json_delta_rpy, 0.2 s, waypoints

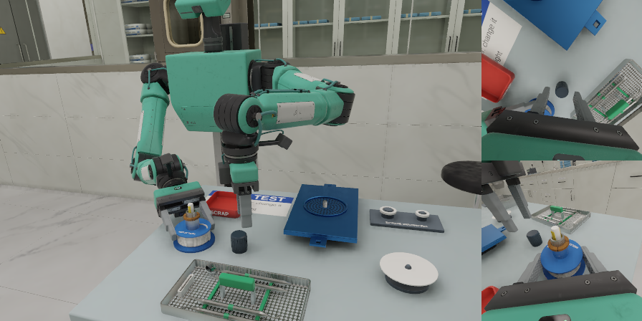R 744 216 30, 66 65 -37, 71 -71 1, 77. L 744 339 79, 0 0 -100, 89 45 0, 48. Base. Camera 1339 555 419, -89 -32 -33, -33 94 -5

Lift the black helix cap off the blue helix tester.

{"right": {"position": {"x": 0.0, "y": 0.1, "z": -0.1}, "rotation": {"roll": 0.2, "pitch": 0.0, "yaw": -0.1}, "grip": 0.61}, "left": {"position": {"x": -22.7, "y": 33.4, "z": 10.7}, "rotation": {"roll": -0.1, "pitch": 0.0, "yaw": -26.0}}, "base": {"forward": 0.0, "left": 0.1, "turn_left": 0.0}}
